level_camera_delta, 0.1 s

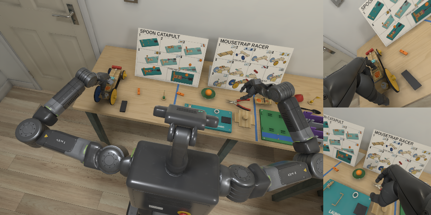R 423 814 632, -40 91 8, 19 0 98, 19, tips 15 23 124, 15 71 126, 6 43 74, -10 41 66, -22 40 59. L -280 884 712, 2 100 -1, -19 -1 -98, 62, tips 15 8 124, 15 -95 125, 7 -44 74, -10 -40 66, -21 -39 60. Base. Camera 1023, 2 83 56, 100 -2 0

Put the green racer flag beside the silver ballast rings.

R500500500500500500499t500500500i500500500m500500499r500500500l500500499 L546508506499495493484t500487500i500512500m500500500r500500500l500500500 B500500500
